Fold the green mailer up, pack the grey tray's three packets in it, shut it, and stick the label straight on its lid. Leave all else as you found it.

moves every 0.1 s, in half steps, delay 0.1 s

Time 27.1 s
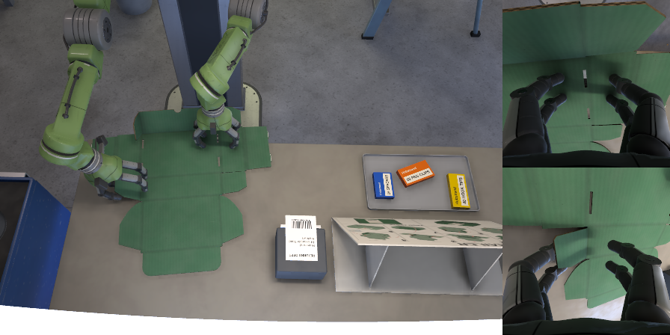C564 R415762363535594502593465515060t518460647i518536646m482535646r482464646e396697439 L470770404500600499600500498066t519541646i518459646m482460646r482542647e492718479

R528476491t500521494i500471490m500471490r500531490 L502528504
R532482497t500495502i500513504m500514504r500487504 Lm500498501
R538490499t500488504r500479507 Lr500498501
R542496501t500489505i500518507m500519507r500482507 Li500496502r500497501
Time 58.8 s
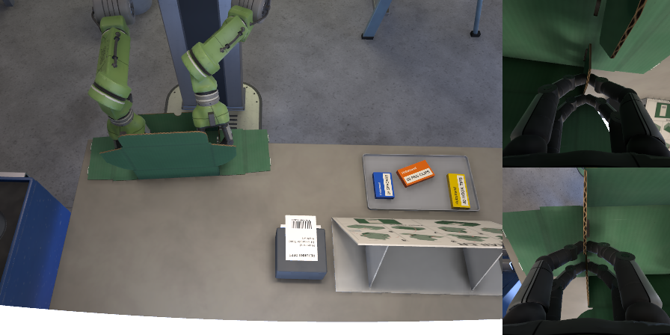C564 R415763393501600498600500506000t518492646i518506645m482507645r482494645e403709470 L472756385512582444597501522000t518507645i518494645m482495645r482505645e494721489

R501500534500510500500 L499510516502510498500t501483491i496524487m500524486r500476486
R501500534500510500500 L499508518502510500500t501485493i497520490m500521489r500479489
R509508520500508500500 L498508512t500494497i498509496m500509496r500491496
R516518499 L498506504t500500499i500501500m500501500r500499500
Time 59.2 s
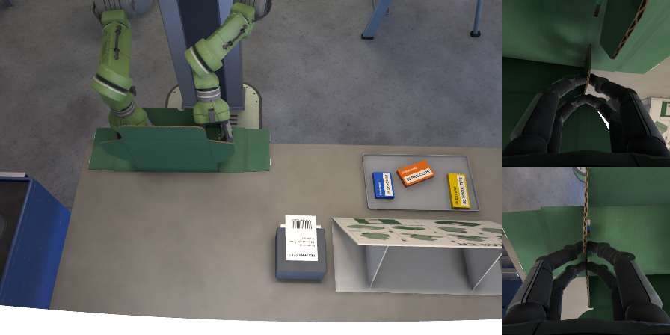C564 R415763400500600498600500499000t518492646i518506645m482507645r482494645e402709476 L472756387509582443599500516000t518507646i518494646m482495645r482505645e496721492

R518528491496500500500 L498504498t500501500i500499500m500499500r500501500
R516536493490500500500 L498500496t500499499i500501499m500501499r500499499
R508538498482500501500 L500494498t500499499i500500499m500501499r500499499
R502534504474500501500 L500488502t500500499i500500499m500500499r500500499
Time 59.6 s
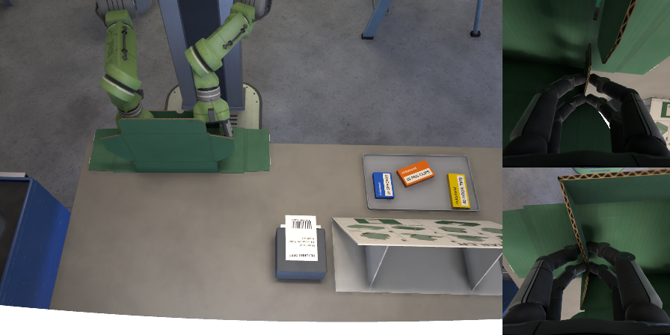C564 R419766398500600491600500498000t517493645i518506645m482507645r482494645e403711477 L471756387509582444599500516001t518509646i518493646m482493646r482507646e496721491

R498526506470500501500 L502484506502502500500t500507500i500492500m500492500r500508500
R496522508470500501500 L504482510504504502500t500505501i500495500m500496500r500504500
R496518508470500501500 L508478512514506506500t500508501i500490500m500491501r500509501
R496516506472498501500 L512472514522508511500t500503501i500496501m500495501r500505501
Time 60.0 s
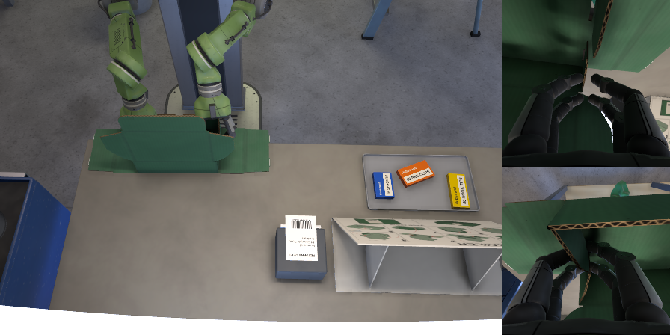C564 R419768398500595468600499497000t517493645i518506645m482508645r482494644e401716490 L472753389507584446599501514012t518514646i518487646m482489646r482512646e496721492

R498512504480498501500 L514466514526510513500t500508501i500492501m500490501r500509501
R498510504 L519466515528512513500t500503500i500498500m500496500r500504500
L543484523527512515500t500508500i500493500m500492500r500508500
L573508536525510517500t500502500i500498500m500498500r500502500
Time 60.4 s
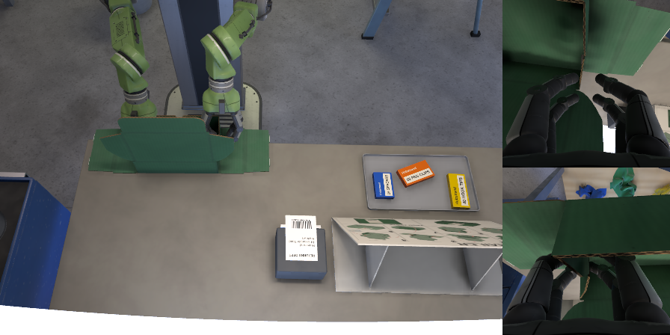C564 R419768398500591457600499498000t518493645i518506645m482507645r482494645e399717498 L476746393494593463599509506025t518521646i518481647m482481647r482519647e495718486

L591520543523510517500t500507500i500493500m500493500r500507500
L596522545521510517500t500502500i500497500m500497500r500503500
L597524543521510515500t500507500i500492500m500492500r500508500
L595524543523510515500t500502500i500498500m500497500r500503500
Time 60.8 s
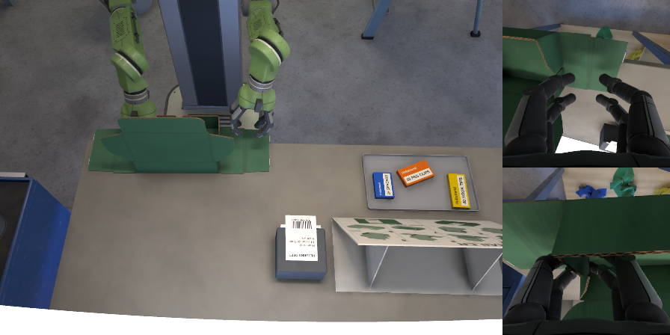C564 R419768398500591458600499498000t518493645i518506645m482507645r482494645e399717498 L495751403479596479598522501036t518526646i518475647m482475647r482525647e498716488

Rr500521489 L595524543523510515500t500507500i500493500m500493500r500507500
L593522541521510515500t500511500i500490500m500490500r500511500
L563516528514506510500t500512500i500487500m500488500r500512500
L524506513t500507500i500491500r500509500
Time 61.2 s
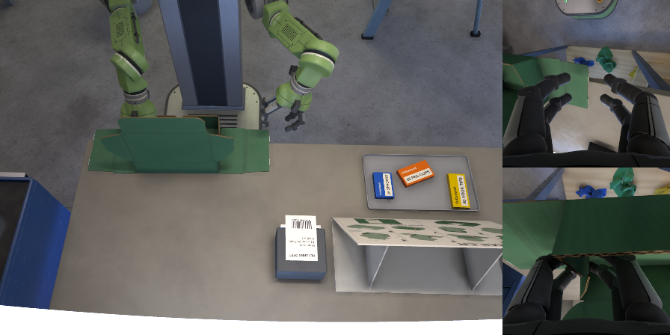C564 R419768398500591458600499498000t518493645i518506645m482507645r482494645e399717498 L515755412466594495594534498054t518536647i518466647m482466647r482534647e503712483

Li500495500
hold
hold
hold
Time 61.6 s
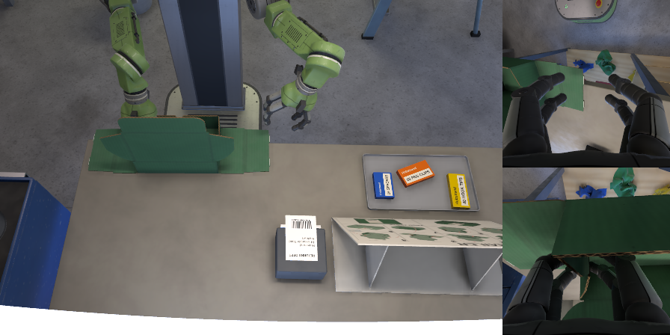C564 R419768398500591458600499498000t518493645i518506645m482507645r482494645e399717498 L516756413466594497594534498065t518541647i518460647m482460647r482540647e504711482

hold
L500500502
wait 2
L512532502500498506500
L526566503500496512500
L528580503498496514500
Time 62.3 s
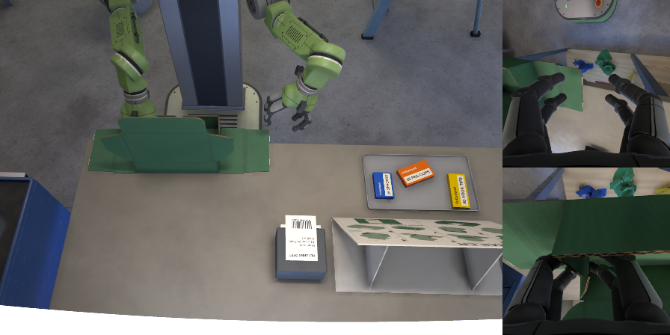C564 R419768398500591458600499498000t518493645i518506645m482507645r482494645e399717498 L517758413465593497593535499065t518541647i518460647m482460647r482540647e505712482

L522582501498496512500
L508578502498498506500
Rt501513494i500481490m500479489r500521488 L494570502
L484566503498500500500
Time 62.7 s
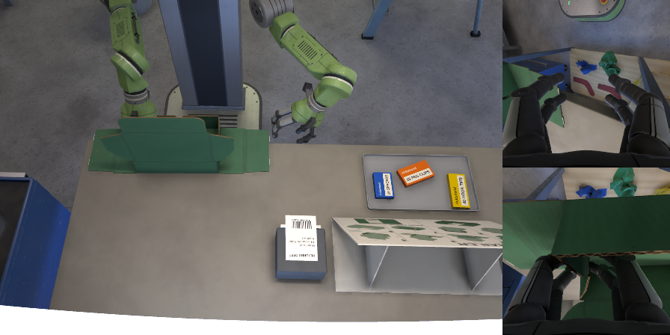C564 R419768398500591458600500498000t518493645i518506645m482507645r482494645e399717498 L522776413456590496590544501065t518541647i518460647m482460647r482540647e508717480

L482560501
L480552501
L482536501m500498500
L486496500500500500500
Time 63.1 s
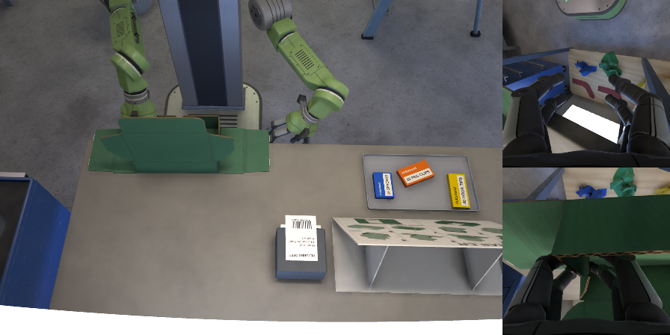C564 R419768398500591458600500498000t518493645i518506645m482507645r482494645e399717498 L518789413456589495590544500065t518541647i518460647m482460647r482540647e507720481

L490456502502500502500
L488434500504502502500m500497500
L484426501506504502500
L478424497m500497500
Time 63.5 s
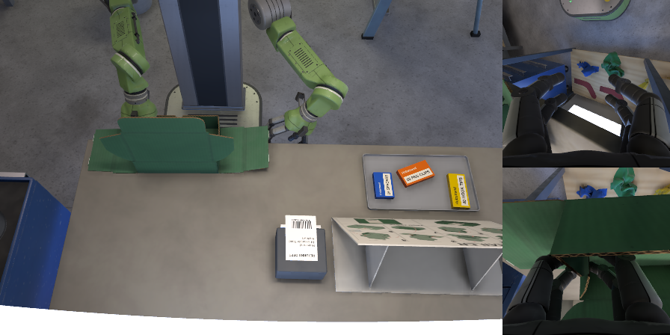C564 R419768398499591458600500498000t518493645i518506645m482507645r482494645e399717498 L516783413454589496589546501065t518541647i518460647m482460647r482540647e507719481

L472424493
L466426489502502502500
L457430483m500498499
L449438480
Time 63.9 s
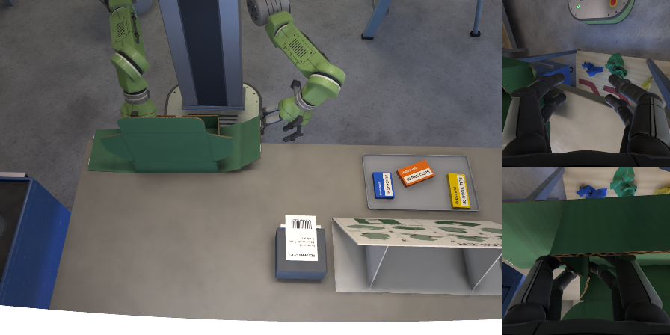C564 R419768398500591458600500498000t518493645i518506645m482507645r482494645e399717498 L511767412453588499588547500065t518541647i518460647m482459647r482540647e505716481

L443446480
L437456482m500499500
L433468484500498500500
Rt501512494i500481491r500522488 L434482492500494500500
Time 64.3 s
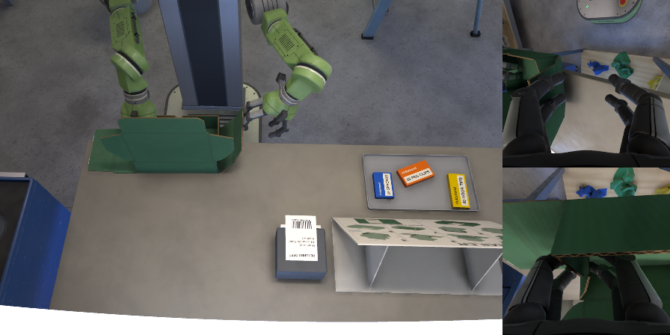C564 R419768398500591458600500498000t518493645i518506645m482507645r482494645e399717498 L499755407453588500588547500065t518541647i518460647m482459646r482540647e503714479

L438492498500492502500
L442496500500498502500
L450496496500506500500m500501500
L470498495500508500500i500499500
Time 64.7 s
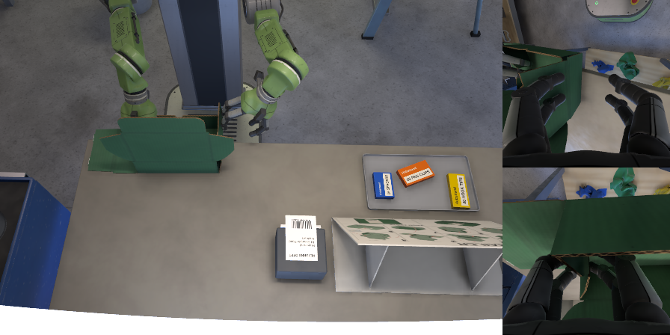C564 R419768398500591458600500498000t518493645i518506645m482507645r482494645e399717498 L485753406453588498588547503065t518541647i518460647m482458646r482540647e501716481

hold
L498500502i500497500
Lm500498501
L494500502i500496500
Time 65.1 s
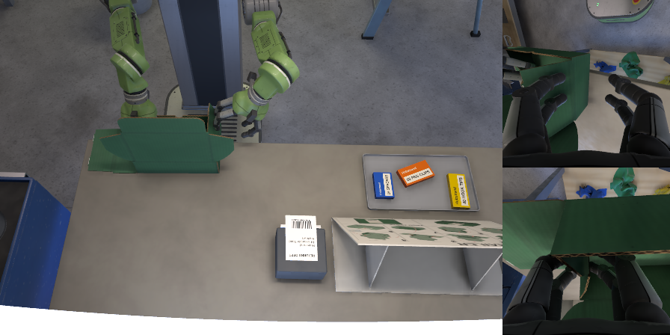C564 R419768398500591458600500498000t518493645i518506645m482507645r482494645e399717498 L481752405453588500588547500064t518541647i518461647m482461646r482540647e500715479

L476498501
L456496501i500495500m500497501
L446504502m500495500
L448518500i500494500m500493500
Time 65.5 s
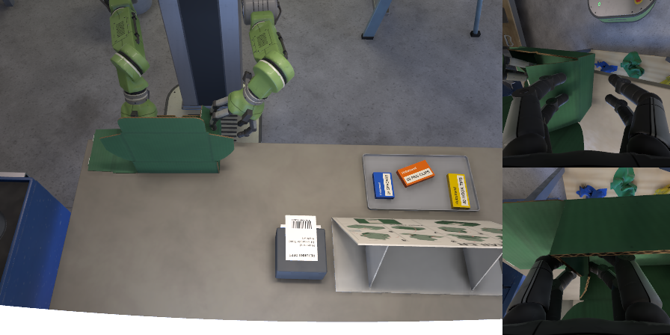C564 R419768398499591458600500498000t518492645i518506645m482507645r482494645e399717498 L477752405453588500588547500063t518541647i518462646m482463647r482540647e499716480

L454532500i500497500
Rr501522487 L464540501i500501500m500494501
L478542503500500496500i500502500
L490538500498500492500t500497500i500503500m500502500r500497500
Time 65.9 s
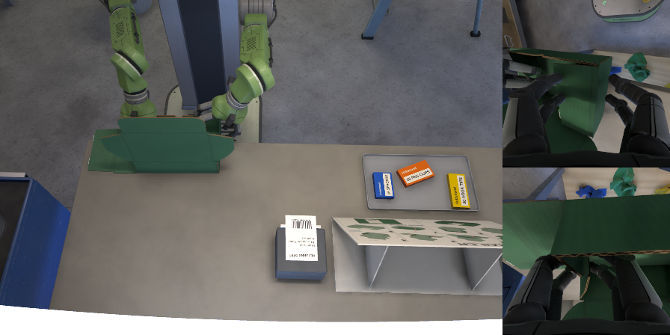C564 R419768398500591458600499498000t518493645i518506645m482507645r482494645e399717498 L467758405453588500588547500068t518541647i518457646m482457647r482540647e497718480

L496526500498498492500t500495500i500500501m500499499r500495500
L498512502498498492500r500499500
L502506502496498490500t500494499i500510499m500508499r500491499
L504504502496498490500t500496499i500513499
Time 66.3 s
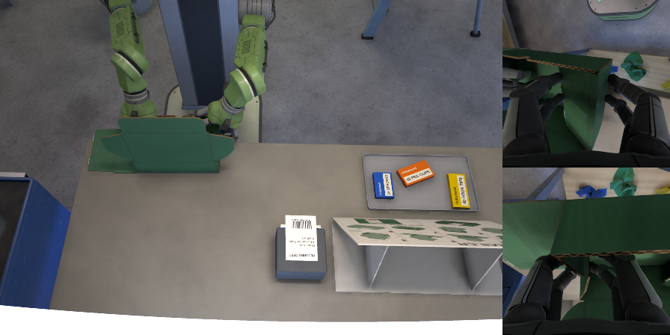C564 R419768398500591458600499498000t518492645i518506645m482507645r482494645e399717498 L466763405458591499591542500065t518538647i518457647m482455646r482538647e497719482

L506504502496498492500t500495500i500514499m500511500r500491499
L508504502496498494500t500495500i500512499r500492499
L510504502496498494500i500509499m500504500
L510504502496498494500t500494499i500510499m500507499r500492499
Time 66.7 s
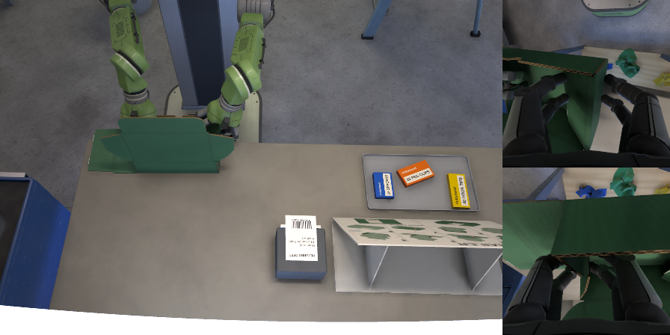C564 R419768398500591458600499498000t518493645i518506645m482507645r482494645e399717498 L467764405464593495593536501052t518533646i518465646m482465646r482531646e497720484

L512504502496498496500t500494499i500510498m500507499r500493499
L512504502496500496500t500495499i500511498m500507499r500494499
Ri501482491m501478488 L512502500496500494500t500495500i500510499m500507500r500495500
L508502500t500496500i500510499m500507499r500496500
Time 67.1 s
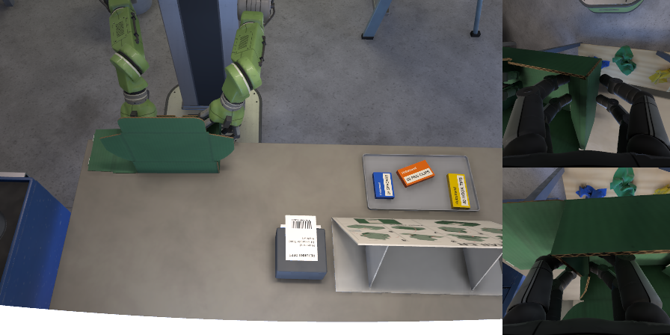C564 R419768398500591458600499498000t518493645i518506645m482507645r482494645e399717498 L469765406467594492594533501041t518526645i518469646m482470646r482523645e497720486

Lt500495500i500511498m500508499r500494499
Lt500494499i500513497m500510498r500493498
R500500500500500500500 L500500500t500493499i500514497m500510498r500492498
Lt500493499i500514497m500511498r500491498
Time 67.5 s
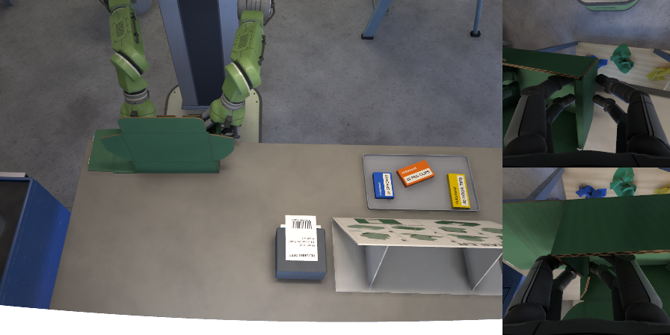C564 R419768398500591458600499498000t518493645i518506645m482507645r482494645e399717498 L470766405469595491595531500029t518520645i518476646m482476645r482518644e497720486

Lt500492498i500513496m500510497r500489497
Lt500491497i500512496m500510497r500487496
Lt500490497i500513496m500510497r500486495
Rt500512494i501482491m501478488r501523486 Li500514496m500511497r500485495
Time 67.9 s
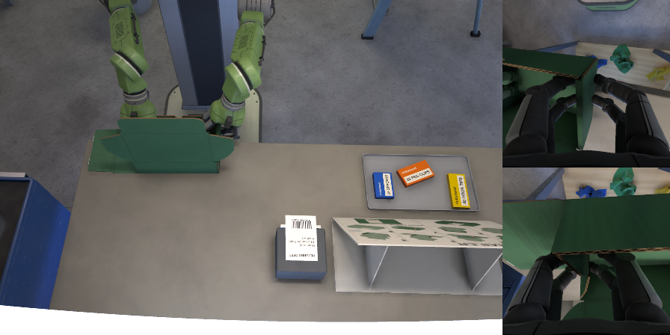C564 R419768397500591458600499498000t518492646i518506645m482507645r482494645e399717498 L470766405469595491595531501020t518517645i518482645m482481645r482516644e497720486

Rt500516492i501478488m501474485r501527483 Lt500490496i500515495m500512496r500485494
R502508504t500524485i501466477m501463473r501537471 L502496504t500489496i500517494m500514495r500483494
R504512506498500502500t500526484i501464475m501461471r501538469 L504496506t500488495i500518493m500515495r500482493
R502512508i501465475m501461471r501539469 L504500504t500487495i500519492m500516494r500481492
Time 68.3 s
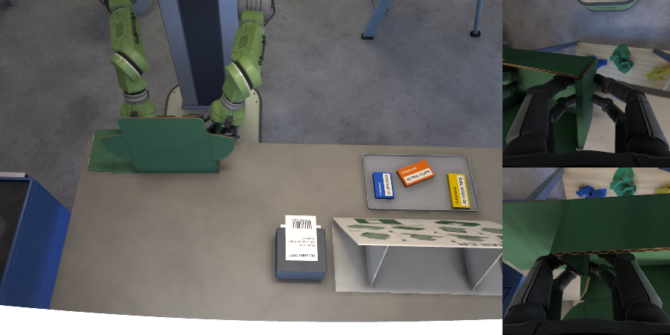C564 R419768397500591458600499498000t517493645i518505645m482507645r482494644e399717498 L471766406469595491595531500019t518516645i518482645m482482645r482515644e497720487

R500512506i501465476m501462471r501539469 L504502500t500487494i500521491m500518493r500480491
Lt500486494i500522490m500519492r500479490
Li500524489m500520491r500478489
Lt500485493i500525489m500522491r500477489
Lt500484493i500526488m500523490r500476488
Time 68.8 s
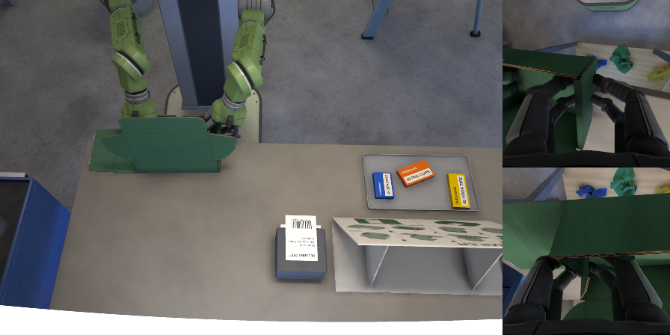C564 R419768398499590457600500498000t517493645i518505645m482507645r482495644e399717498 L471766406469595491595531501018t518515645i518482645m482482645r482514644e497720487

Lt500483492i500527487m500524489r500475487
Li500528486m500525488r500474486
Lt500482491i500530485m500526487r500473485
Lt500481491m500527487r500472485
Lt500481490i500532483m500528486r500471484
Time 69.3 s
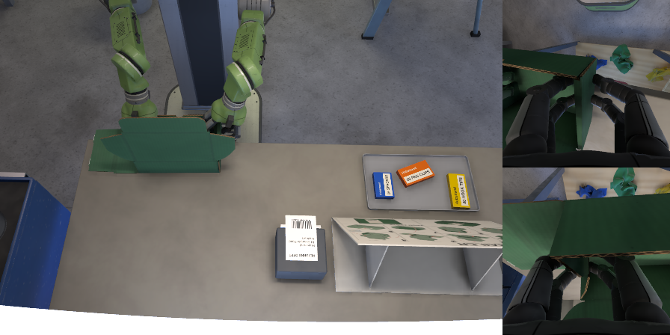C564 R419768398499590457600500498000t517493645i518505645m482507645r482495644e399717498 L471766406469595491595531501017t518515645i518482645m482482645r482514644e497720487

Lt500480489m500529485r500470483
Lt500479489i500534481m500530484
Li500535481m500531484r500469482
Lt500478489i500536480m500532483r500468481
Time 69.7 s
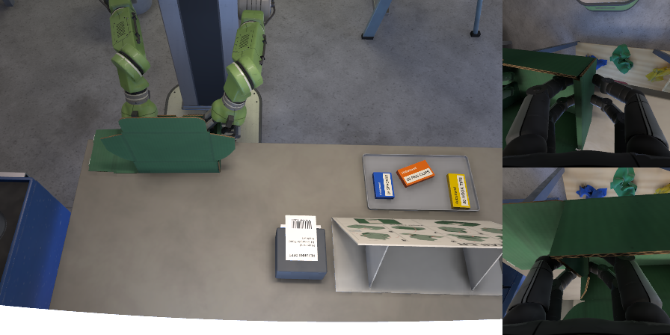C564 R419768398499590457600500498000t517493645i518505645m482507645r482495644e399717498 L471766406469595491595531501017t518514644i518482645m482482645r482513644e497720487

Lt500477488i500537479m500533482r500467480
Lt500477487i500537478m500534481r500466479
hold
hold
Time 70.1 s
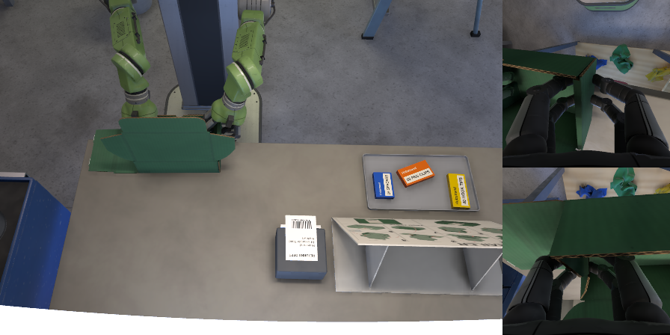C564 R419768398499590457600500498000t517493645i518505645m482507645r482494644e399717498 L471766406469595491595531501016t518514644i518482645m482482645r482513644e497720487

hold
hold
Lt500477487i500533481m500530484r500466478
L498498502i500525486m500523488
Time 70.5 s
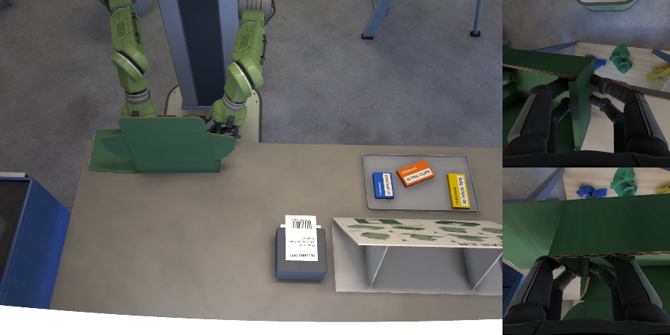C564 R419768398499591458600500498000t517493645i518505645m482507645r482494644e399717498 L472766406469595491595531501005t518511643i518491641m482490641r482511643e497720487

hold
hold
hold
R490506504t501513494i500481491m500478488r500522487 L496498502502500490500
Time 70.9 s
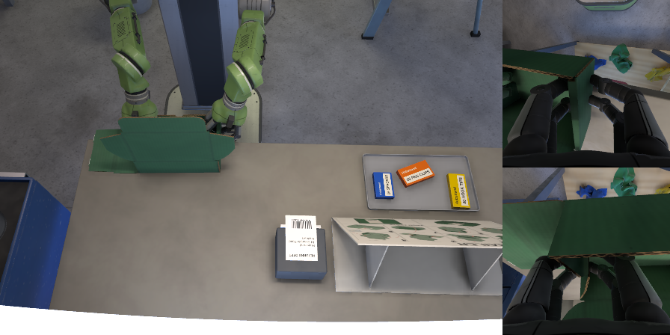C564 R419768398499591458600500498000t517493645i518505645m482507645r482494644e399717498 L472766406469595491595531501005t518511643i518490642m482489642r482510643e497720487

R480500503t500499500i500499500m500499500r500501500 L496498502501500480500
R482498501i500501500m500501500r500499500 L496498502499500476500
R488498500i500499499m500499500r500501500 L496500504499500474500
R494494502504498500500t500501499i500499499m500499499r500500499 L496500504501500474500
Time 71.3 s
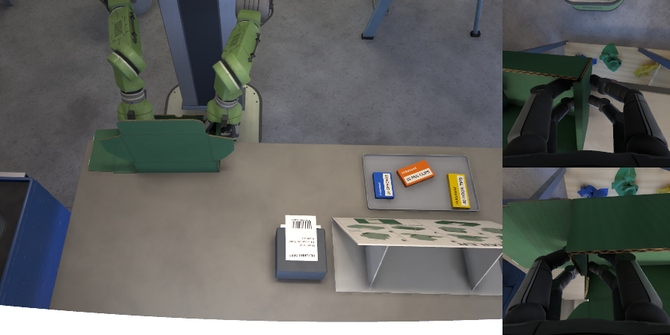C564 R416768398499591458600500498001t517490646i518507646m482509646r482493645e399717499 L471766406484598491599516501004t518510643i518490642m482490642r482509643e496720486

R496486500510498498500 L496500504501500476500
R500472498520498497500t500495500i500506500m500505500r500494500 L498500504500500486500i500524488m500522490r500468478
R500462498530496495500t501496500m500504500r500495501
R500456498534496495500t501490500i500512500m500510500r500489501 L502500502500502498500
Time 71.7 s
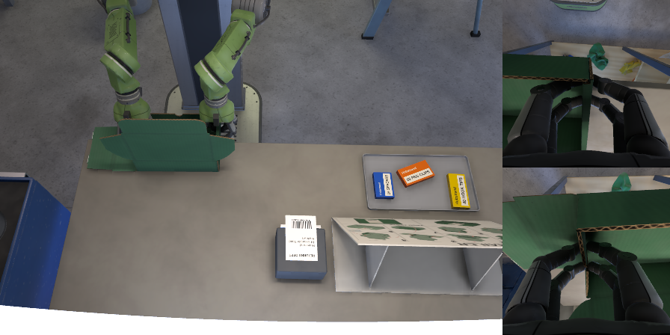C564 R416764398502595468600498499005t517488646i518509645m482511645r482490645e400716495 L471767406498600491600502502004t518510643i518491641m482490641r482510643e494719484

R500452498534496493500t501496501i500506501m500504501r500495502
R500438498532496489500t501492501i500509501m500508501r500492501
R502430500526496485500t501496501i500505501m500505501
R510450498514498490500t500491500i500509500m500510500r500491500 Li500523489m500521490r500467476
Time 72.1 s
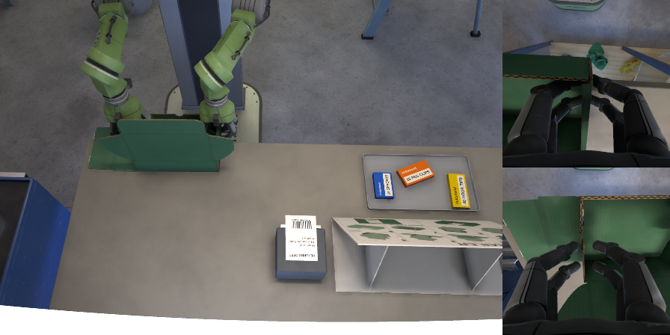C564 R416752398509599490600491501023t518480647i518519646m482518646r482482646e401709480 L471767406498600491600502501004t518510643i518491641m482490641r482510643e494719484

R518480497506500494500t500498500i500502500m500503500r500497500
R524494497504500496500t500494500i500506500m500507500r500493500
R524496495502500496500t500497500i500503500m500503500r500497500
R522498495502500496500t500492500i500509500m500508500r500492500
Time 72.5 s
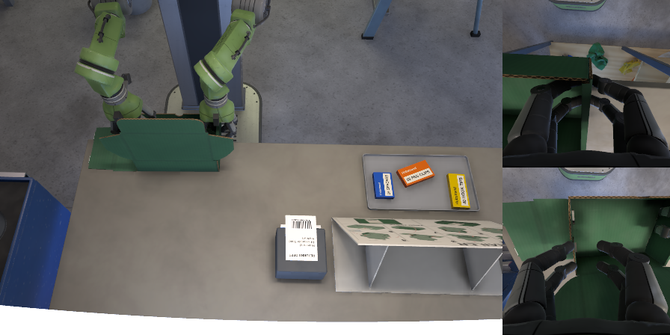C564 R420748397514599496599486501035t518474647i518525646m482525647r482475646e402704475 L471767406498600491600502501004t518510643i518491641m482490641r482509643e494719485

R522498495502500494500t500498500i500503500m500502500r500497500
R524498495t500494500i500507500m500507500r500493500 Lt500480488i500522490m500520491
R524496495500498496500t500498500i500503500m500503500r500497500
R522496497500498496500t500492500i500508500m500508500r500492500
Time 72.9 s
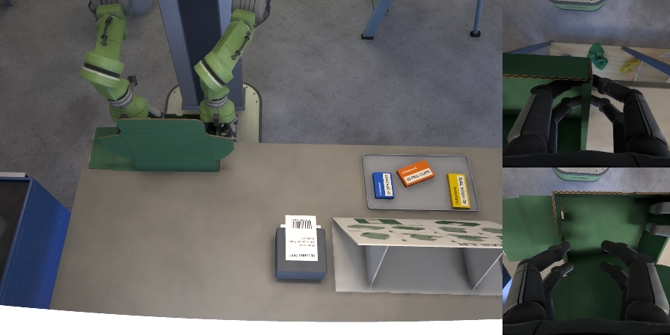C564 R425748395517598497598483501047t518468647i518531647m482531647r482469647e403703472 L471767406498600491600502501004t518510643i518491641m482490641r482509643e494719484

R522498497502500496500t500498500i500503500m500503500r500497500
R522498495502500496500t500493500i500507500m500507500r500493500 Lr500467475
R522498495502500496500t500498500i500503500m500503500r500497500
R522498497502500496500t500492500i500508500m500508500r500492500
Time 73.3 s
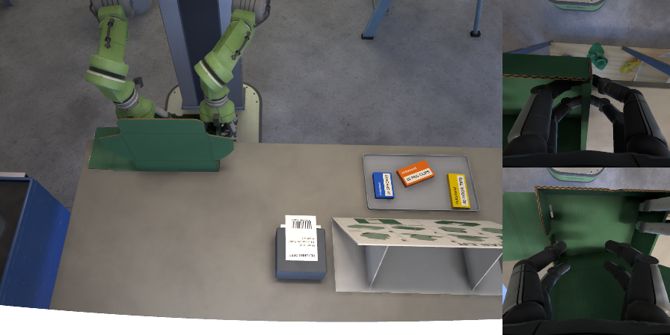C564 R430747394520598498598480502059t518462647i518537647m482537647r482463647e404702470 L471767406498600491600502501004t518510643i518491641m482490641r482509643e494719484

R522496495500500494500t500498500i500502500m500503500r500497500
R522498495500500494500t500493500i500507500m500507500r500493500
R522498497502500496500t500497500i500503500m500503500r500497500
R524496497502500496500t500492500i500508500m500508500r500492500 Lt500479487m500519492r500466473
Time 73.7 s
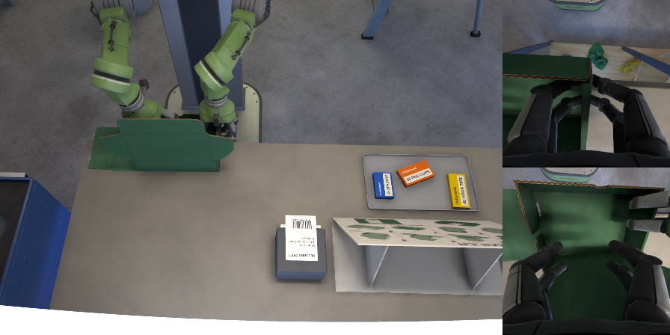C564 R435747393524597499597476501071t518456647i518543647m482543647r482457647e405701468 L471767406498600491600502501004t518510643i518491641m482490641r482509643e494719484

R522496495t500489500i500511500m500511500r500489500
R512498498500500498500t500485500i500516500m500516500r500484500
hold
hold
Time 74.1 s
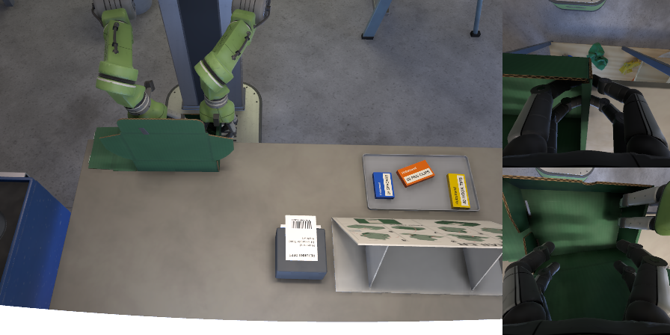C564 R439747392525597500597475501098t518443647i518556647m482556647r482444647e406701466 L471767406498600491600502501004t518510643i518491641m482490641r482509643e494719484

Li500521491
hold
hold
hold
L498500504
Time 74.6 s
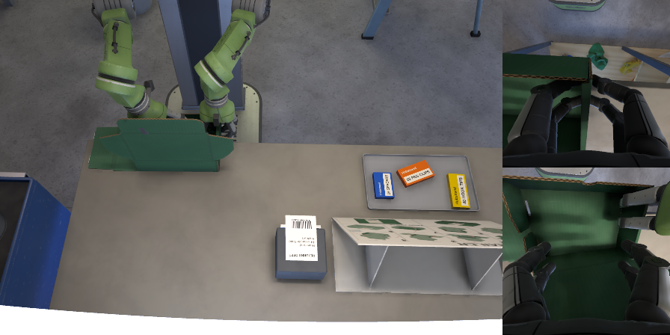C564 R439747392526597500597474501105t518439647i518560647m482561647r482439647e406701466 L471767406498600491600502501004t518510643i518491642m482490641r482509643e494719484

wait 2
L500498502
Lm500519493r500466472
R512512500t500496500i500504500m500504500r500496500
R536536495500502500500
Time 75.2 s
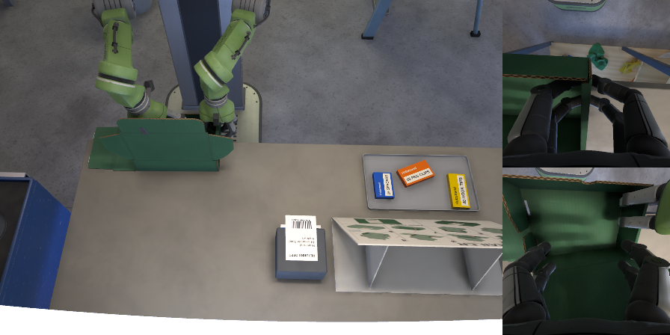C564 R439747392526597500597474501105t518439647i518560647m482561647r482439647e406701466 L471767407498600491600502501004t518510643i518491642m482490641r482509643e494719485

R548552492500504500500
R544556491
R534556495
R524554499
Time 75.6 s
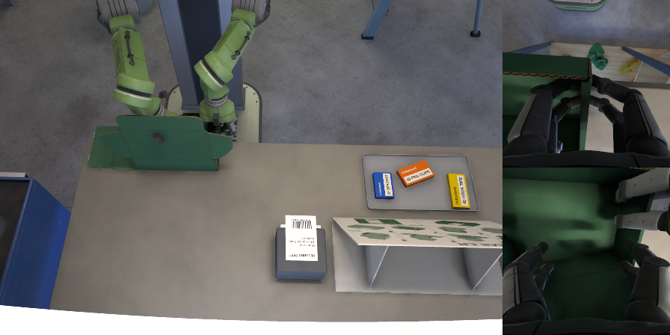C564 R447757390525597500597475499113t518435647i518564647m482564647r482436647e409703464 L471767407498600491600502501004t518510643i518490642m482489642r482508642e494719485

R516546501 Li500521491m500521491
R514534504
R510518502
R506514504
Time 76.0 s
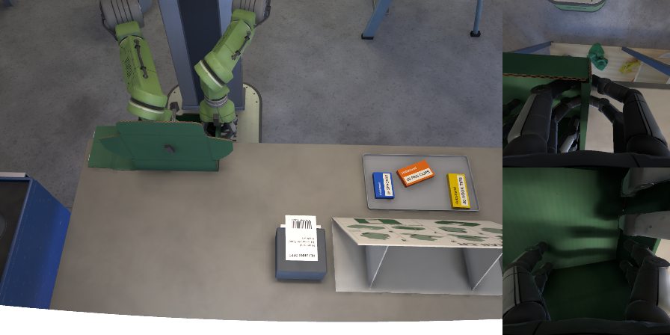C564 R451766389525597499597475499115t519434646i518564647m482564647r482434646e411706463 L471767407498600491600502501004t518509642i518490642m482489643r482508642e494719485

Rt500503501 L500496500t500482489i500517494m500517493r500470477
R502514504r500503501 Lt500484491i500514496m500514496r500473480
Rt500504501m500502499 L498496500t500492496i500507498m500507498r500485491
R502512504500500494500t499505501i500502499 L498494500t500501500i500501500m500501500r500499500
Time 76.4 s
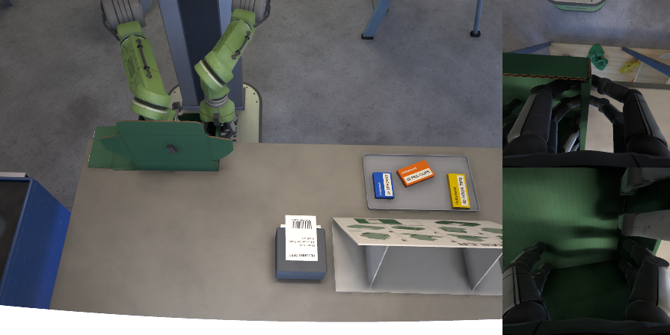C564 R452766389523597499597477499115t519433646i518563647m482563647r482434646e412706462 L471767407498600492600502501004t518509642i518490643m482489643r482508642e494719484

Rr500504501 Li500500499m500500499r500501500
Rt499506501m500503499 Lt500501500i500500499m500499499r500501500
Ri500502499 Lt500501499i500499499m500499499r500501499
Rt499507502i500502500 Lt500502500i500498500m500498500r500501499
